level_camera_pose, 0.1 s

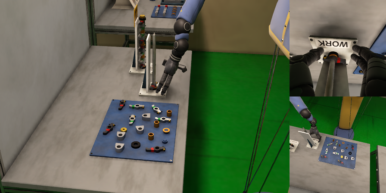R 91 985 1793, -36 93 6, -15 1 -99, 85, tips 0 -54 177, 15 53 178, -15 54 179. Base. Camera 1022, 0 51 86, 100 0 0
R523746698464593506485501401085t500500500i500500500m500500500 B500500500

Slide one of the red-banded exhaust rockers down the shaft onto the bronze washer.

R521747697464593506485501401085
